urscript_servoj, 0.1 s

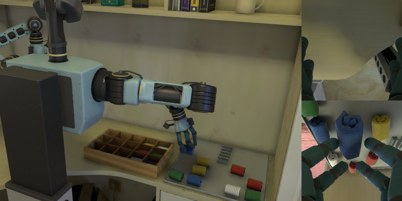R joints 85 79 -110 120 59 -88 49, 370 -421 140, -1 -42 -91, 100 -3 0, 32, tips 19 -24 130, 19 25 131, -19 13 128, -19 -13 128. L joints 131 91 -99 130 -69 114 -46, 311 341 394, 0 0 -100, 0 -100 0, 112, tips 19 66 131, 19 -66 131, -19 -66 131, -19 66 131. Torso joints 761. Base. Camera -772 -703 808, 86 36 -37, 40 -92 3
servoj([1.4902, 1.3841, -1.9203, 2.0934, 1.0262, -1.5304, 0.8501]) # right
rq_move(181) # right
set_thumb([0.019, -0.024, 0.130]) # right
set_index([0.019, 0.025, 0.131]) # right
set_middle([-0.019, 0.013, 0.128]) # right
set_ring([-0.019, -0.013, 0.128]) # right
servoj([2.2788, 1.5798, -1.7323, 2.2623, -1.2053, 1.9874, -0.8093]) # left
rq_move(0) # left
set_thumb([0.019, 0.066, 0.131]) # left
set_index([0.019, -0.066, 0.131]) # left
set_middle([-0.019, -0.066, 0.131]) # left
set_ring([-0.019, 0.066, 0.131]) # left
set_torso([0.761])
set_base([0.000, 0.000, 0.0000])

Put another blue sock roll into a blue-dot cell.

servoj([1.5143, 1.1896, -1.9567, 2.1451, 1.0849, -1.5978, 1.0676]) # right
rq_move(216) # right
set_thumb([0.019, -0.016, 0.129]) # right
set_index([0.019, 0.011, 0.127]) # right
set_middle([-0.019, 0.012, 0.128]) # right
set_ring([-0.019, -0.012, 0.128]) # right
servoj([2.2773, 1.5825, -1.7338, 2.2641, -1.2076, 1.9852, -0.8108]) # left
set_torso([0.762])
set_base([0.000, 0.000, 0.0002])
